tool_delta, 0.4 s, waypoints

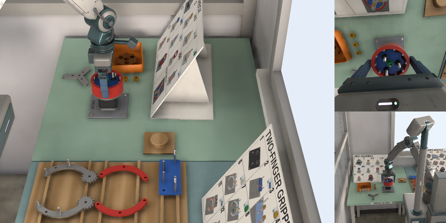R -185 1012 1353, 1 100 0, 0 0 -100, 109. Base. Camera 1104, 0 64 77, 100 0 0

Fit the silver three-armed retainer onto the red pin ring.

R499501493500500500501 B500500500
